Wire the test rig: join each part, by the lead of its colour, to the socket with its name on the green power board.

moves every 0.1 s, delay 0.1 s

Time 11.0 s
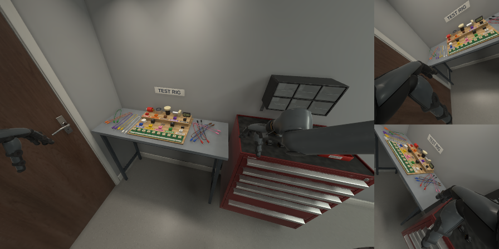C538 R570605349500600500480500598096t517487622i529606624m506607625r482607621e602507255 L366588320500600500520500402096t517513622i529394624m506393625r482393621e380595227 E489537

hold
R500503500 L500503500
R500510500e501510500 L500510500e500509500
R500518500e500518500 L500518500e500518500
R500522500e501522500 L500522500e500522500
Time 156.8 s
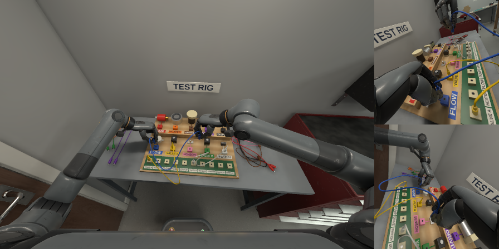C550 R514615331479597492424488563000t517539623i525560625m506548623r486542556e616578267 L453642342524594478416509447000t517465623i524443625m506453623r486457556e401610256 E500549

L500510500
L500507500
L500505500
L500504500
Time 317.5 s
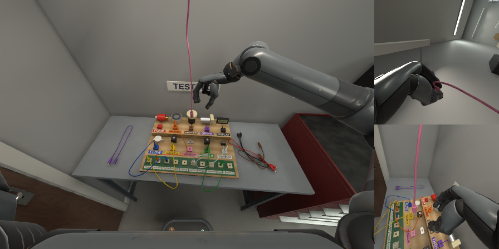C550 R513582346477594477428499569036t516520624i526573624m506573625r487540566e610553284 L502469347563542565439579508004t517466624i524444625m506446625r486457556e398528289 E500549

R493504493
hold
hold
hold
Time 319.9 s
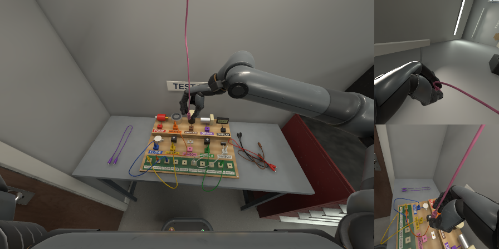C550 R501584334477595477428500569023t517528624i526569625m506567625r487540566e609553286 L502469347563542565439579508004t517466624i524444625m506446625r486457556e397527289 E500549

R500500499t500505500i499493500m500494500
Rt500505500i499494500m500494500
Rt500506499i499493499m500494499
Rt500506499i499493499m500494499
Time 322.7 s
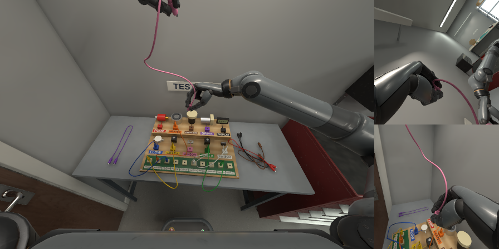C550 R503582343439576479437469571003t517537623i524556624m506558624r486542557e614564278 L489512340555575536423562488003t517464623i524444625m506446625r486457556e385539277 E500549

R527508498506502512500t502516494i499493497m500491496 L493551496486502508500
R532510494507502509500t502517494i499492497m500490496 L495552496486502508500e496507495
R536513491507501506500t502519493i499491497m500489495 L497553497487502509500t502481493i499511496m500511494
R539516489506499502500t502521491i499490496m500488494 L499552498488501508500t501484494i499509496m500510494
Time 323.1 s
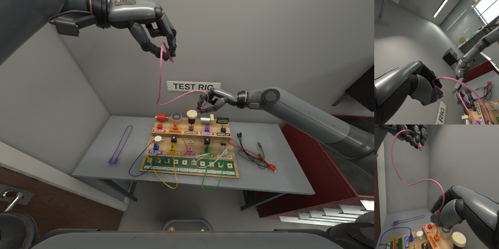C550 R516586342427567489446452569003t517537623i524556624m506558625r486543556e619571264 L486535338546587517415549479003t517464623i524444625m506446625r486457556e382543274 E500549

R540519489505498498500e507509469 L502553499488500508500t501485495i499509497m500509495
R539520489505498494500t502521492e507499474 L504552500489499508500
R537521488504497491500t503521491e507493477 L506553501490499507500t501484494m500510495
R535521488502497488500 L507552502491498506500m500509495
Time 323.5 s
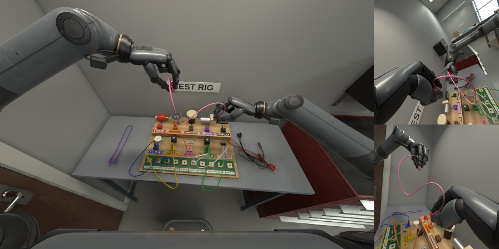C550 R533594338430571494442449564002t517538623i524555624m506558625r486543556e623575250 L486558337536593501410535472003t517465623i524444625m506446625r486457556e382548276 E500549

R532521489501498486500 L509552502492497506500
R529520489501498485500 L512552502493496506500t501482494i499510496m500510495e506511510
R527519490500498485500t502518493i499492497m500490495 L514552502494495505500t502480492i499511495m500511494
R525518491499499484500t502516494i499493497m500491496 L515551502495494505500t502478491i499512494m500512493
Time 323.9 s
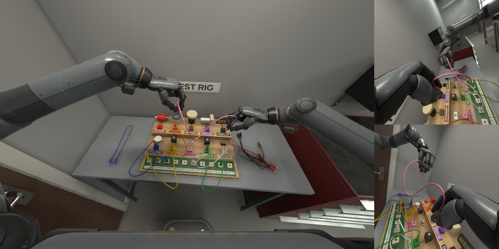C550 R546603334444582494433459561002t517538623i524555624m506558625r486543556e626568243 L490579338528596492409524465003t517465623i524444625m506446625r486457556e385553280 E500549

R521517491499501484500t501514495i499493498 L516551501496493505500i499512495
R517514491499501485500t501516494e503467496 L517550501498493504500
R515511493499501486500t501515495m500491496e501471497 L516546500499493504500t502479492
R512510494499501488500e500477498 L514541500499493503500
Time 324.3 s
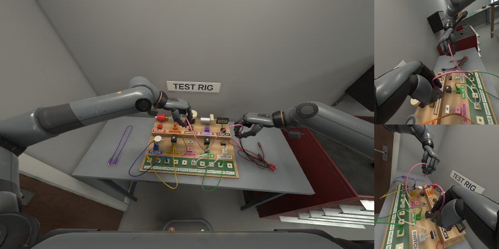C550 R557611329467594493425478562002t517538623i524555624m506558625r486543556e627557240 L498604338522597488412514454003t518464623i524444625m506446625r486457556e389561285 E500549

R509508495499501491500e499480500 L511532500500495502500
R506505496499501493500e499485500 L507522499500496502500
R503502498e499492501 L504511499
R501500499500500498500e500496499
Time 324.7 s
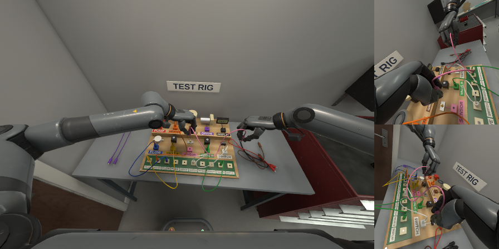C550 R561614327478597492424488564002t517538623i524555624m506558625r486543556e627548240 L502617338519597488415510448003t517464623i524444625m506446625r486457556e393568287 E500549

hold
hold
L500500500
hold
hold
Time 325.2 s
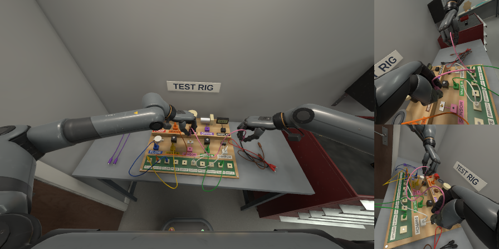C550 R561614327480598492423489563002t517538623i524555624m506558625r486543556e627547240 L502617338519597488416510447003t517464623i524444625m506446625r486457556e394568288 E500549

L500500501
hold
L500500500
hold
R500500499
L499501500
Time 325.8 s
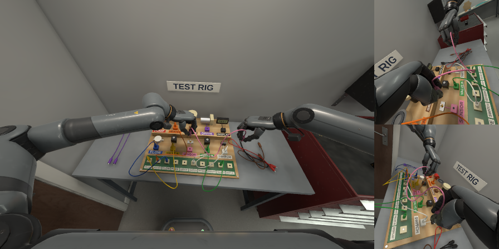C550 R561614327480598492423489563002t517538623i524555624m506558625r486543556e627547240 L502617338519597488416510447003t517464623i524444625m506446625r486457556e394568288 E500549

L499506499501500499500
L500514499502499498500
L500524498503499497500
L499532498504499496500
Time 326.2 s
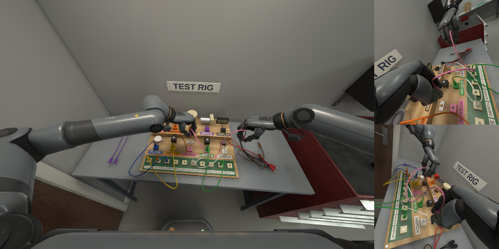C550 R561614327480598492423489563002t517538623i524555624m506558625r486543556e627547240 L502619338520597489416512447003t517464623i524444625m506446625r486457556e393570287 E500549

L499537498504500496500
L499539498503500497500
L500535499502500498500
L500529500
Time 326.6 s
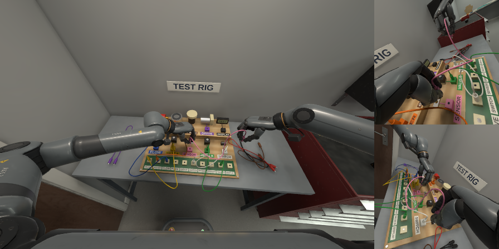C550 R561614327480598492423489563002t517538623i524555624m506558625r486543556e627547240 L502636338526597495417519448003t517464623i524444625m506446625r486457556e394580282 E500549

L500520500e503508498
L499514499e502505499
L500510500e501504499
L500507500e501503499
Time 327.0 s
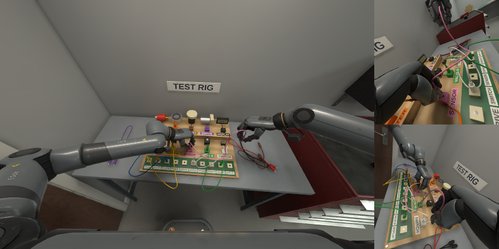C550 R561614327480598492423489563002t517538623i524555624m506558625r486543556e627547240 L502646338526596496417520448003t517464623i524444625m506446625r486457556e395584281 E500549

L500505500e501502499
L499505500500499500500e500502499
Le500502499
hold
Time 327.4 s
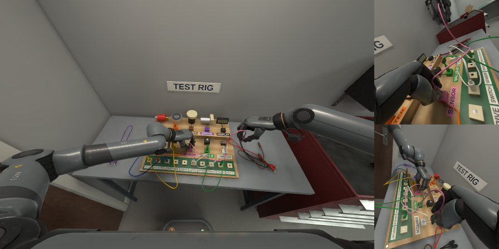C550 R561614327480598492423489563002t517538623i524555624m506558625r486543556e627547240 L502647338527596496418521447003t518464623i524444625m506446625r486457556e396585281 E500549

hold
hold
Lt501480492i499513495
L500504501498500501500
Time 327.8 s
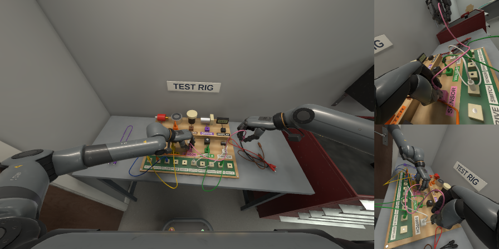C550 R561614327480598492423489563002t517538623i524555624m506558625r486543556e627547240 L502648338527596496418521447003t518464623i524444625m506446625r486457556e396585281 E500549

L500506501496500502500
L500507501496500502500
L499509501498500502500t502478491i499512495m500512494
L498510500
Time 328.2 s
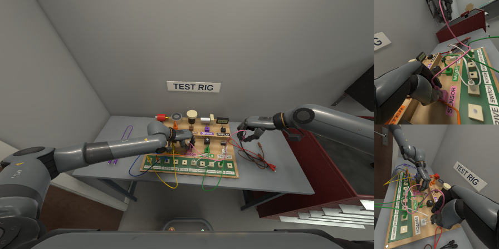C550 R561614327480598492423489563002t517538623i524555624m506558625r486543556e627547240 L502648338525596493417518446003t518464623i524444625m506446625r486457556e396584283 E500549

L498510499499500501500
L498509500
L498511500
L498512500
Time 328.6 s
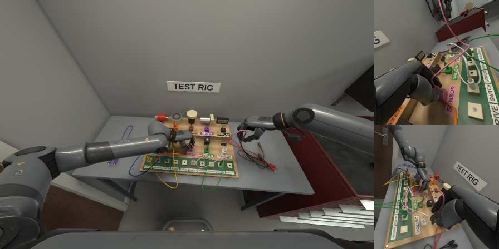C550 R561614327480598492423489563002t517538623i524555624m506558625r486543556e627547240 L502649338525597493417517447002t518463623i524443625m506446625r486457556e397585283 E500549

L499513500
L499515500
L500501502500500500500
hold
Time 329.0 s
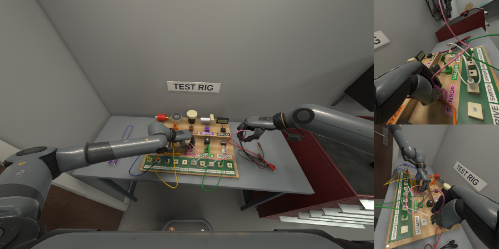C550 R561614328480598492423489563002t517538623i524555624m506558625r486543556e627547241 L502650339525597493417518447002t518463622i524443625m506447625r486457556e397585284 E500549

hold
hold
hold
hold
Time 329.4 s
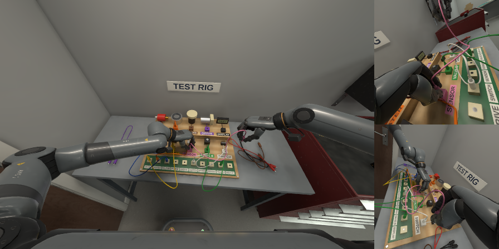C550 R561614327480598492423489563002t517538623i524555624m506558625r486543556e627547240 L502649338525597493417518447002t518463622i524443625m506447625r486457556e397585283 E500549

L500500502
L500499502
hold
hold
Lt501482494i499511496m500509495r500500501
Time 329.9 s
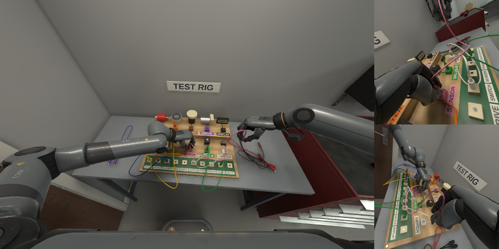C550 R561614327480598492423489563002t517538623i524555624m506558625r486543556e627547240 L502649338525597493417517447002t518463622i524443625m506447625r486457556e397585283 E500549

Lt500494497i500502498m500499497r500501505
Lt499507500i501493499m500489499
Lt498511501i501489500m500485500r500503507
L501498502t498513501i501489500m500485501r500502507
Lt499508501i501494501m500493501r500501505
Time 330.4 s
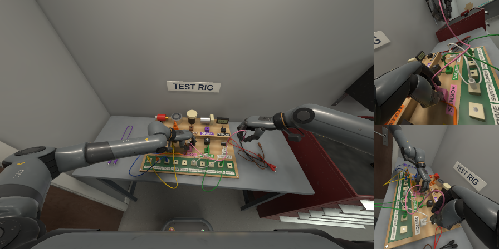C550 R561614327480598492423489563002t517538623i524555624m506558625r486543556e627547240 L502649339525597493417517447019t517470623i525435624m506435624r487460563e397585283 E500549

L500499499t500503500i500499500
Lm500501500
R500499503499499499500 Lt500499500
R500499508498497498500
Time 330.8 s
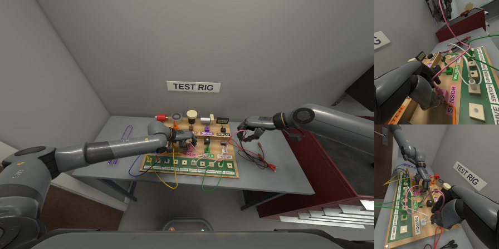C550 R561614327480598492423489563002t517538623i524555624m506558625r486543556e627547240 L502649338525597493417518447028t517476623i525431625m506431625r487460566e397584283 E500549

R497498516496494497500 L500498501
R493497523493490494500 L499494502
R488497528492488492500t502517494i499492497m500490496 L498486504
R482496532492488490500t502519492i499491496m500489495 L496477506
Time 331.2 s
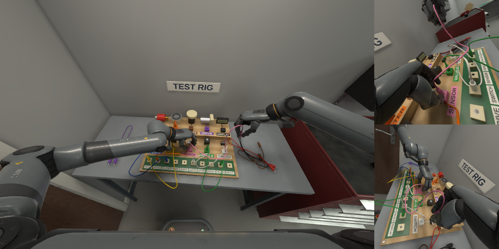C550 R559613335488598482416500555002t517538623i524555624m506558625r486543556e626559249 L501647339525597493417518447027t517475623i525432624m506432625r487460566e396584283 E500549

R475495534494488490500t503521492i499490496m500488495 L494469507
R469494535496488491500t503522491m500487494 L493464508
R464495531499490494500i499490496 L494461507
R458497526501493498500 L495459505
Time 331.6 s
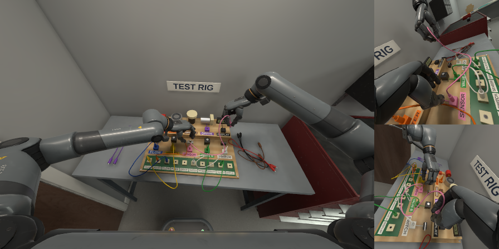C550 R549612349505596473409516538002t517538623i524555624m506558625r486543556e614570275 L499633342525597493417518447027t517475623i525432624m506432625r487460566e394576284 E500549

R456499515503497504500 L493458505498500501500
R457500502506501509500 L486461506497499502500
R464504486507504513500 L475470506496500503500
R472508471506507515500e518515472 L464480504495501505500
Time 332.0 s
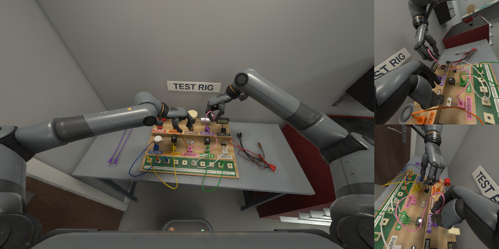C550 R530612354499598478407507536002t517538623i524555624m506558625r486543556e604575286 L494616344523597491417515446027t517475623i525432624m506432625r487460566e391566284 E500549

R481512461504509513500 L458488499494501506500
R488516455503511510500 L456494494495502506500e484479482
R492518452502512507500t502519493i499491497m500489495 L461499491497502506500e487482483
R494518450501512504500t502521492i499490496m500488494 L472499491498502505500e492490487
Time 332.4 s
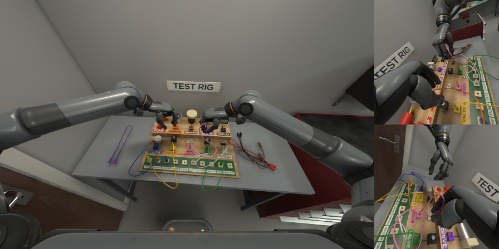C550 R522616340481597485412490547002t517538623i524555624m506558625r486543556e613580271 L478611344516597484416505447027t517475623i525432624m506432625r487460566e384556279 E500549

R496517453501511502500t503522491i499489496m500487494 L485500494499501504500
R497518457500510501500 L494501497
R497523468500507501500
R498531483500504501500
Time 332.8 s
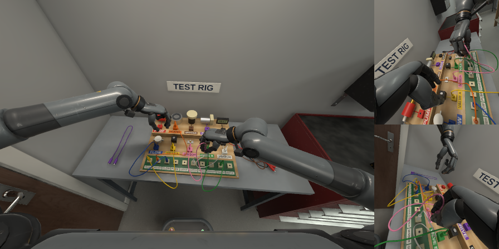C550 R520625320475596490422486561002t517538623i524555624m506558625r486543556e620581254 L470611341511598482415500448027t517475623i525432624m506432625r487460566e382554275 E500549

R499537494t502519492i499491496m500488494
R500537499t502516494i499493497m500490495
R500531500
R500522500
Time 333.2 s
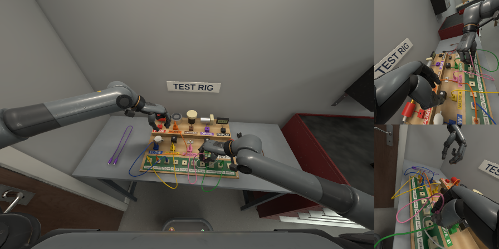C550 R519641315474596490424485563002t517538623i524555624m506558625r486543556e619587247 L470611341511598482415500448027t517475623i525432624m506432625r487460566e382554275 E500549

R501515499
R500510500 L500500500
R500508500
R500505500
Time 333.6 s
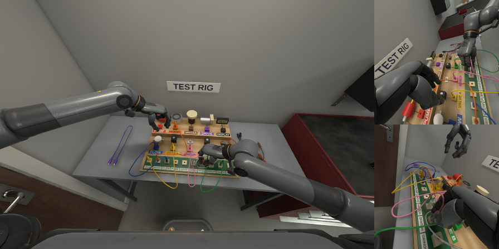C550 R519647315474596491424485563002t517538623i524555624m506558625r486543556e617591246 L470611341510598482415500448027t517475623i525432624m506432625r487460566e382554275 E500549

Rt502518493i499491497m500489495
Rt502520492i499490496m500488494
R501504500t502523491i499489496m500487494
hold
hold
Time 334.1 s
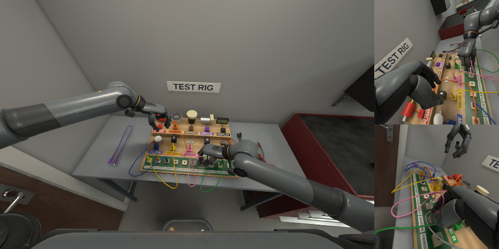C550 R519647315473596491424485563001t517538623i524555624m506558625r486543556e617591246 L470611341511598482415500448027t517475623i525432624m506432625r487460566e382554275 E500549

R500503499
R501504499499500500500
R502506500497500502500
R502507500496500503500
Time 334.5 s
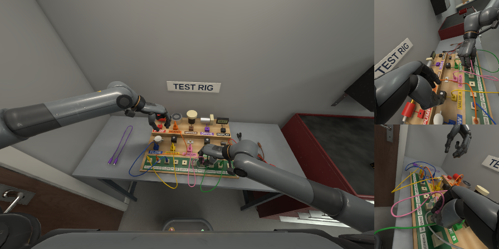C550 R519648315473596491424485563001t517539623i524555625m506558625r486543556e617591246 L470611341511598482415500448027t517475623i525432624m506432625r487460566e382554275 E500549

R502507499
R502508499498500500500
R502510498
R501511498
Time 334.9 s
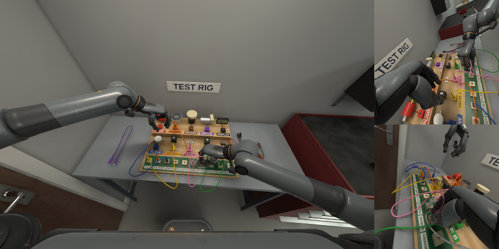C550 R519648316470595489424484564001t517539623i524555625m506558625r486543556e617590247 L470611341511598482415500448027t517475623i525432624m506432625r487460566e382554275 E500549

R501511498
R502510498
R502511499
R502513499
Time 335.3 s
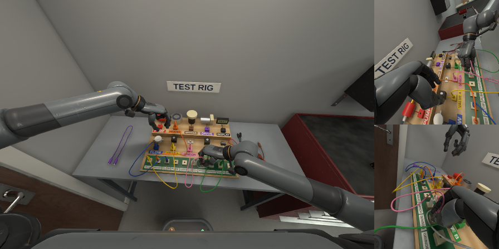C550 R519650315470595489424484563000t517540623i524553624m506559625r486543556e617590247 L470611341511598482415500448027t517475623i525432624m506432625r487460566e382554275 E500549

R502514499
R500501502500500500500
hold
R500502502
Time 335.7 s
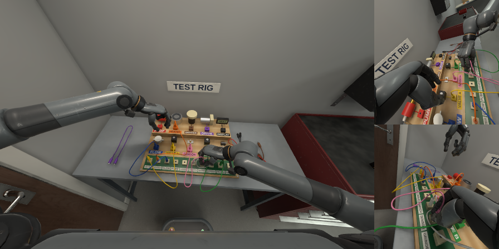C550 R519649316470595489424483563000t517540623i524553624m506559625r486543556e617590247 L470611341511598482415500448027t517475623i525432624m506432625r487460566e382554276 E500549

R501502501499500500500
R500502501
hold
R500501501
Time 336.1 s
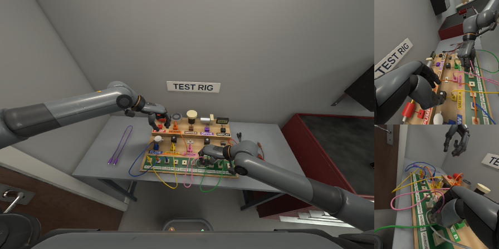C550 R519649316470595489424483563000t517540623i524552624m506559625r486543556e617590247 L470611341510598482415500448027t517475623i525432624m506432625r487460566e382554275 E500549

R500499500
R500498501
hold
hold
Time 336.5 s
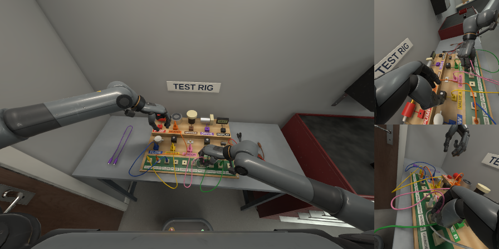C550 R519649315470595489424484563000t517540623i524552624m506559625r486543556e617590247 L470611341511598482415500448027t517475623i525432624m506432625r487460566e382554275 E500549

hold
Rt502519492i499494497m500486494r500500501 L494501503500501499500t500496500i500504500m500504500
Rt501507496i500502499m500495496r500499504 L487501506500502499500t500495499i500502499m500502499
Rt500492500i501512501m500505499r500498508 L477501510500503498500t500499500i500501500m500502500
